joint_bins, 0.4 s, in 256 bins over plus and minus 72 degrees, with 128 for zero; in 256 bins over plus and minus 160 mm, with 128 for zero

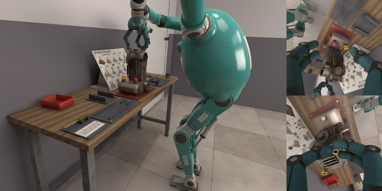R joints 117 28 -67 95 97 -97 -65, 412 74 975, 0 0 -100, -92 38 0, 2, tips 0 -10 129, 12 4 128, -12 14 131. L joints 93 125 -61 136 123 -72 -121, 327 325 1002, 11 -24 -97, 91 42 0, 63, tips 0 41 145, 12 -39 147, -12 -39 147. Torso joints 418. Base. Camera -89 1158 1063, 38 -86 -33, -91 -42 4

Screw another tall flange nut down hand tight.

132 129 124 128 132 132 219 0 128 128 128 128 128 128 128 128 128 128 128 128 128 128 128 128 128 128 128 128 128 128 128 128 128 128 128 128 128 128
